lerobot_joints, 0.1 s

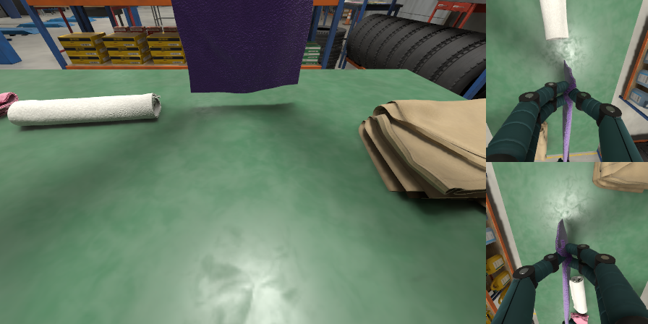R joints 119 33 -102 47 -59 84 33, 618 -99 1092, 10 2 -100, -100 -2 -10, 0, tips 0 -10 145, 12 5 147, -12 6 145. L joints 115 35 -92 48 -69 87 35, 619 105 1090, 10 -2 -99, 99 0 10, 0, tips 0 11 146, 12 -5 147, -12 -5 146. Torso joints 479. Base. Head 0 43. Camera 191 0 1038, 73 0 -68, 0 -100 0
{"right_j1.pos": 118.8, "right_j2.pos": 33.2, "right_j3.pos": -102.3, "right_j4.pos": 46.7, "right_j5.pos": -59.3, "right_j6.pos": 84.0, "right_j7.pos": 32.6, "right_grip.pos": 0, "right_thumb_x.pos": 0.0, "right_thumb_y.pos": -9.9, "right_thumb_z.pos": 145.4, "right_index_x.pos": 11.5, "right_index_y.pos": 5.1, "right_index_z.pos": 146.7, "right_middle_x.pos": -11.5, "right_middle_y.pos": 5.9, "right_middle_z.pos": 144.8, "left_j1.pos": 114.8, "left_j2.pos": 34.8, "left_j3.pos": -92.0, "left_j4.pos": 48.0, "left_j5.pos": -68.6, "left_j6.pos": 87.1, "left_j7.pos": 35.4, "left_grip.pos": 0, "left_thumb_x.pos": 0.0, "left_thumb_y.pos": 10.6, "left_thumb_z.pos": 145.6, "left_index_x.pos": 11.5, "left_index_y.pos": -5.1, "left_index_z.pos": 147.0, "left_middle_x.pos": -11.5, "left_middle_y.pos": -4.8, "left_middle_z.pos": 146.4, "t1.pos": 479.1, "forward.pos": 0.0, "left.pos": 0.0, "turn_left.pos": 0.0, "pan.pos": 0.0, "tilt.pos": 42.9}

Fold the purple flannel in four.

{"right_j1.pos": 118.8, "right_j2.pos": 33.2, "right_j3.pos": -102.3, "right_j4.pos": 46.7, "right_j5.pos": -59.3, "right_j6.pos": 84.0, "right_j7.pos": 32.7, "right_grip.pos": 0, "right_thumb_x.pos": 0.0, "right_thumb_y.pos": 13.3, "right_thumb_z.pos": 131.6, "right_index_x.pos": 11.5, "right_index_y.pos": -13.8, "right_index_z.pos": 136.6, "right_middle_x.pos": -11.5, "right_middle_y.pos": -9.1, "right_middle_z.pos": 137.5, "left_j1.pos": 114.8, "left_j2.pos": 34.9, "left_j3.pos": -92.0, "left_j4.pos": 48.1, "left_j5.pos": -68.6, "left_j6.pos": 87.1, "left_j7.pos": 35.4, "left_grip.pos": 0, "left_thumb_x.pos": 0.0, "left_thumb_y.pos": -13.3, "left_thumb_z.pos": 133.1, "left_index_x.pos": 11.5, "left_index_y.pos": 13.4, "left_index_z.pos": 137.5, "left_middle_x.pos": -11.5, "left_middle_y.pos": 13.2, "left_middle_z.pos": 137.2, "t1.pos": 479.1, "forward.pos": 0.0, "left.pos": 0.0, "turn_left.pos": 0.0, "pan.pos": 0.0, "tilt.pos": 42.9}
